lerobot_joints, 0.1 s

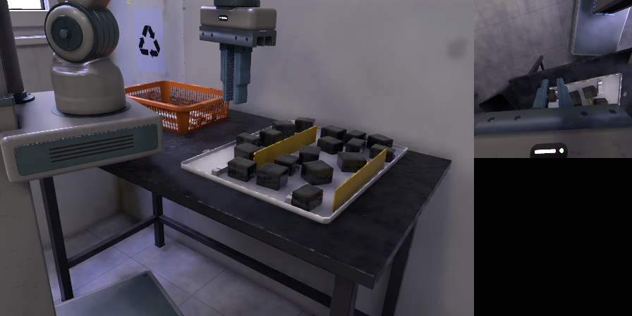R joints 46 15 -33 119 10 50 -92, 166 -394 251, 0 0 -100, -13 99 0, 14. Torso joints 522. Base. Camera -158 -853 379, 54 75 -38, 82 -58 3
{"j1.pos": 45.7, "j2.pos": 14.5, "j3.pos": -33.1, "j4.pos": 118.6, "j5.pos": 10.2, "j6.pos": 49.6, "j7.pos": -91.9, "grip.pos": 12, "t1.pos": 521.8, "forward.pos": 0.0, "left.pos": 0.0, "turn_left.pos": 0.0}

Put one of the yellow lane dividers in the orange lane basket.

{"j1.pos": 41.2, "j2.pos": 19.1, "j3.pos": -29.5, "j4.pos": 115.8, "j5.pos": 12.3, "j6.pos": 48.0, "j7.pos": -86.4, "grip.pos": 12, "t1.pos": 521.8, "forward.pos": -0.1, "left.pos": 0.0, "turn_left.pos": 0.0}
